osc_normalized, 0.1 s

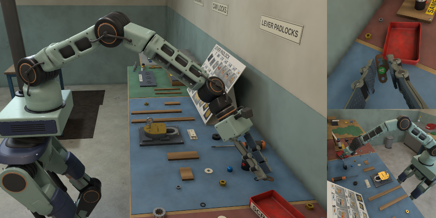R 737 -403 79, 46 -54 -70, -76 -65 0, 26. Base. Camera 362 -1036 590, 11 90 -43, 99 -12 1

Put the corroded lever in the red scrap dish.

[0.000, 0.000, 0.000, 0.000, 0.000, 0.000, 0.68, 0.000, -0.066, 0.000]
